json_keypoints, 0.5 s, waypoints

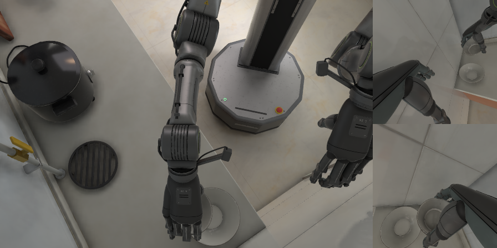R 889 -215 1094, 1 9 -100, 98 18 2, 106, tips 12 -4 149, 27 124 148, 4 117 152, -17 109 148, -34 124 122. L 708 38 1234, 0 0 -100, -100 0 0, 114, tips 18 13 147, 25 -124 148, 5 -124 149, -15 -125 145, -33 -123 122. Camera 945 -226 1918, -32 -7 -94, -22 98 0
{"right": {"points": [888.4, -226.3, 1213.7, 827.2, -226.3, 1092.7, 951.5, -203.9, 1095.7], "thumb": [12.3, -4.0, 148.6], "index": [27.4, 123.8, 147.9], "middle": [3.8, 116.6, 151.9], "ring": [-16.9, 109.1, 148.4], "little": [-34.2, 124.5, 121.5]}, "left": {"points": [708.6, 37.7, 1354.1, 641.2, 37.8, 1234.3, 775.4, 37.9, 1233.9], "thumb": [17.9, 12.6, 147.0], "index": [25.1, -124.1, 148.4], "middle": [4.8, -124.5, 149.1], "ring": [-15.0, -125.3, 144.6], "little": [-33.4, -122.9, 122.4]}}

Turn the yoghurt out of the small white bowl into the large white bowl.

{"right": {"points": [888.0, -227.0, 1213.0, 833.9, -225.7, 1092.1, 944.1, -205.9, 1094.9], "thumb": [10.7, 26.1, 150.8], "index": [25.7, 113.2, 150.0], "middle": [4.6, 104.5, 151.9], "ring": [-15.8, 97.1, 148.4], "little": [-34.4, 125.9, 120.4]}, "left": {"points": [708.1, 37.8, 1354.1, 640.7, 38.0, 1234.2, 774.9, 38.0, 1233.9]}}
